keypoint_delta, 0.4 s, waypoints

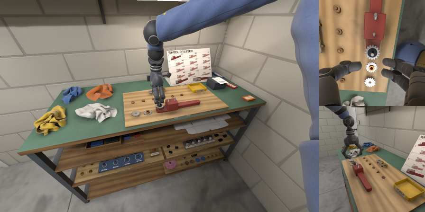R -18 403 607, -1 100 1, 28 1 -96, 49, tips 0 -37 160, 15 35 161, -15 35 161. Camera 511, 0 60 80, 100 0 0

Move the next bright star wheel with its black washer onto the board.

R520509507500500504502500496t500501500i500500500m500500500
